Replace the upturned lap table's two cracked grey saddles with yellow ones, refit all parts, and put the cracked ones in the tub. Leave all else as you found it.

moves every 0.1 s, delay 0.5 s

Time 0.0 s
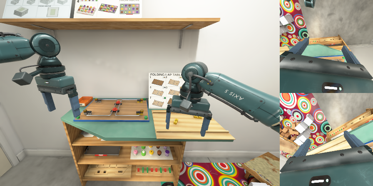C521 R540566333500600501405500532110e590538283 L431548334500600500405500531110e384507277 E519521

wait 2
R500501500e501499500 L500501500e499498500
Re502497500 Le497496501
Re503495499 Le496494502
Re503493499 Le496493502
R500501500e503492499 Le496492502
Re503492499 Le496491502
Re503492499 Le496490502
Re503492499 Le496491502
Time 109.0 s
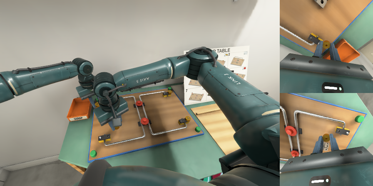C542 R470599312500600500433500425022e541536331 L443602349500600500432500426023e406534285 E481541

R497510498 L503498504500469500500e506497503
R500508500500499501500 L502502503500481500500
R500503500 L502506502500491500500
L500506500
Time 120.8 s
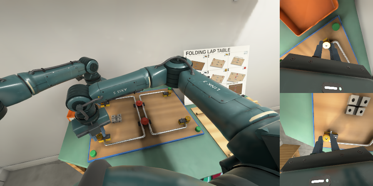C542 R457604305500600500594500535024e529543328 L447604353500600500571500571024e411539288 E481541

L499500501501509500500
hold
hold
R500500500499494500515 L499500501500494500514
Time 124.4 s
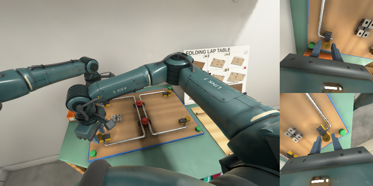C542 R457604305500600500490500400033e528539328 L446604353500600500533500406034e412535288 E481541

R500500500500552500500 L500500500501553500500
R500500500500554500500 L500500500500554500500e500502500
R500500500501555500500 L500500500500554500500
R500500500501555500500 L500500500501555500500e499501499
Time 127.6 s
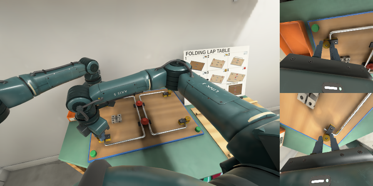C542 R457604305500600500585500447023e529545328 L446605353500600500599500487024e411541288 E481541

R500501500500447500500 L500501500500447500500
R500500500500445501500 L500500500500445500500e500498501
R500499500500445501500 L500500499499445500500
R500499500500445500500 L501499500499445500500
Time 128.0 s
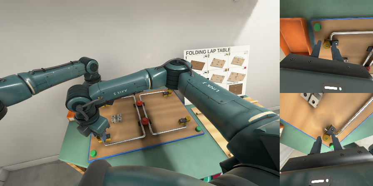C542 R457604305500600500595500469033e529544328 L446604354500600500599500511034e411539288 E481541

R500500500499446500500 L500500500500446500500e500497500
R500501500499445500500 L500500500500445500500
R500500500499445501500 L500500500499445500500
R500500500500445501500 L500501500499445500500e501498501
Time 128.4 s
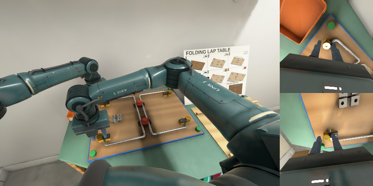C542 R457603305500600500588500548033e529542328 L446603353500600500560500580034e411538288 E481541

R500500500500445500500 L500500500500445500500
R500500500500446500500 L500499500500446500500
R500500500499446501500 L500500500499446500500
R500500500499445500500 L500500500499445500500e501497501
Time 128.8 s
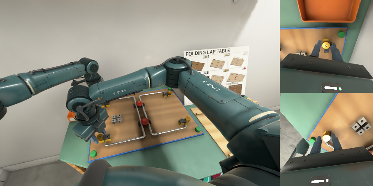C542 R457605305500600500524500597033e528542328 L446605354500600500481500598034e411539288 E481541

R500500500500446500500 L501500500500446500500
R500500500500446501500 L500500500500446500500
R500500500499445500500 L500501500500445500500e499498500
R500500501499445500500 L499500500500445500500
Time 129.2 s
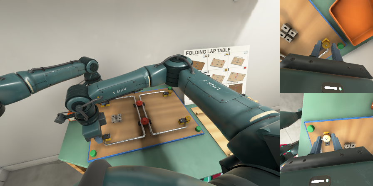C542 R457604305500600500445500583033e529541329 L446604354500600500415500552034e411538288 E481541

R500500500500446501500 L500499500499446500500
R500500500500446501500e500500500 L500500500499446499500e501497500
R500500500500446500500 L501500500500446500500
R500500500499446500500 L500500500500446500500
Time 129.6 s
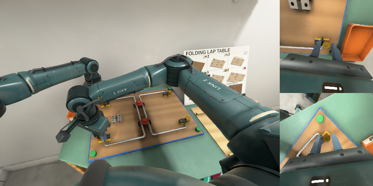C542 R457604305500600500401500515033e528541328 L446605353500600500404500472034e411538288 E481541

R500500500499446500500 L500500500500446500500e501497501
R500500500500447500500 L499500500499447500500
R500500499500458500500 L500499500500458500500
R500500500500471500485 L500500499500471500485
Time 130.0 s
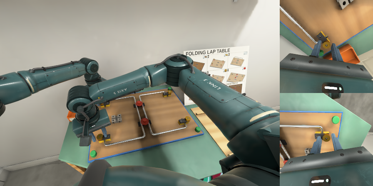C542 R457604305500600500422500437033e528540328 L446605353500600500455500410034e412537288 E481541

L500500500
R500500500500503500500 L500500500500503500500
R500500500500521500500 L500500501500521500500
R500500500500536500500e499501500 L500500501500536500500e501499500
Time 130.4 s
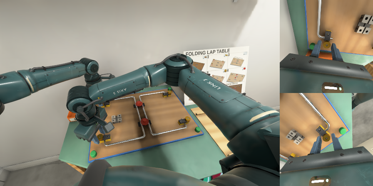C542 R457605305500600500486500401033e528540328 L446605353500600500529500404034e412536288 E481541

R500500500500547500500 L500500501501547500500
R500500500500552500500 L500500500501552500500
R500500500500554499500 L500500500501554500500e500501501
R500500500501554499500 L500500500501554500500
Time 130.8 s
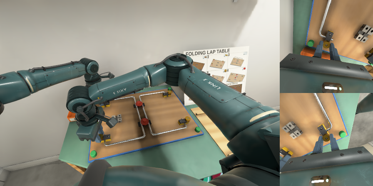C542 R457605305500600500483500401022e528540328 L446605353500600500526500403023e412537288 E481541

R500500500501554499500 L500500500500554500500
R500500500501554500500 L500500500500555500500e500503500
R500500500501555500500 L500500500500555499500
R500500500500555500500 L500500500500555500500e499500500
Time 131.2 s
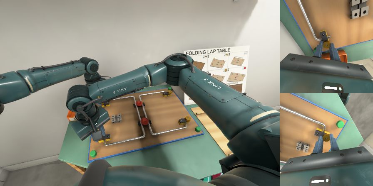C542 R457604305500600500420500441022e528540328 L446604353500600500452500412023e412536288 E481541

R500500500500554499500 L499500500501554500500
R500500500500554499500 L499500500501554500500
R500500500501554499500 L499500500501554500500e498500499
R500500500501555499500 L499500500500554500500
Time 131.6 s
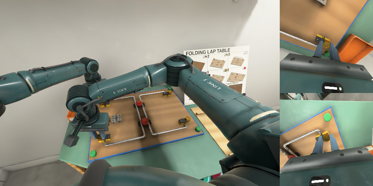C542 R457604305500600500402500519022e528541328 L446604353500600500403500476023e412538288 E481541

R500500500500554500500 L499500500500554500500
R500500500500554500500e500498500 L499500500501555500500e498500499
R500500500501555499500 L499500500501555500500
R500500500501555499500 L498500500501554501500
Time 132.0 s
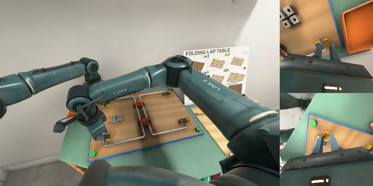C542 R457604305500600500448500585022e528542328 L447604353500600500417500556023e411538288 E481541

R500500500501554500500 L498500500501554501500e500499501
R500500500501555500500 L498500500501555500500
R500500500500555499500 L498500501501555500500
R500500500500555499500 L499500501501554500500e501500501
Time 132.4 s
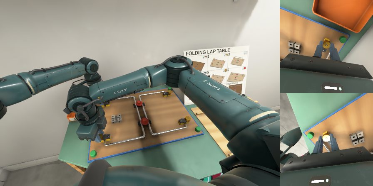C542 R457604305500600500528500596022e528541328 L447605353501600500486500599023e411539288 E481541

R500500500501555499500 L499500501501554500500
R500500500501554499500 L499500501502555500500
R500500500500550499500 L499500501502550500500
R500500500500542499500 L499500501501541500500e499498499
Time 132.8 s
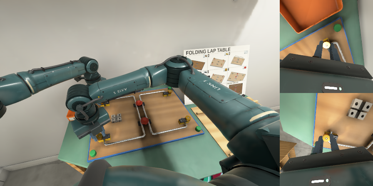C542 R457603305500600500590500544022e529542328 L447604353501600499563500578023e411539288 E481541

R500500500500525500500 L499500501501525500500
R500500500500508500500
L499500501500501500500
hold
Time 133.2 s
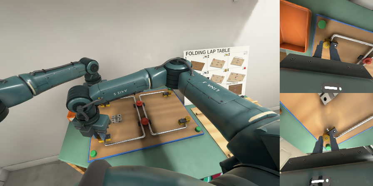C542 R457604305500600500594500467022e529544328 L447605353500600500600500509023e411540287 E481541

hold
R500500500500494500514 L499500501500494500515
R500500500500486500511 L499500501500486500511
R500500500500470500500 L500500501500469500500
